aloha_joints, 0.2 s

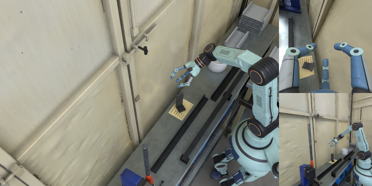R joints 64 8 114 69 65 -24, 381 -316 314, 80 19 -58, 23 -97 -1, 52, tips 0 -34 146, 29 17 146, -29 17 147. Torso joints 310. Camera 647 619 1646, -3 -56 -83, -99 15 -6
[1.123, 0.137, 1.984, 1.202, 1.128, -0.419, 0.37, 0.000, -0.034, 0.146, 0.029, 0.017, 0.146, -0.029, 0.017, 0.147, 0.310]

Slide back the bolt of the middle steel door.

[1.050, 0.026, 1.966, 1.178, 1.050, -0.221, 0.36, 0.000, -0.034, 0.146, 0.029, 0.017, 0.147, -0.029, 0.017, 0.147, 0.310]
